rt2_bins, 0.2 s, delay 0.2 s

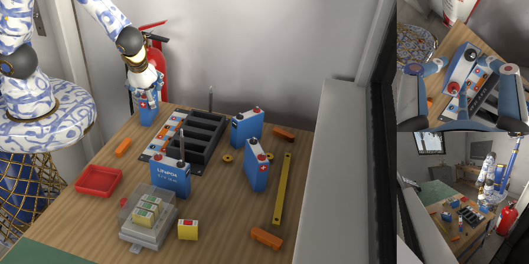R 393 165 93, -5 41 -91, 99 12 0, 63, tips 0 -40 147, 34 20 146, -34 20 146. Base. Camera 868 -710 692, -26 75 -61, 94 33 0

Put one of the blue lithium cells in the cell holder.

0 128 128 128 128 128 128 195 128 133 128 124 126 128 132 126 128 128 128 128
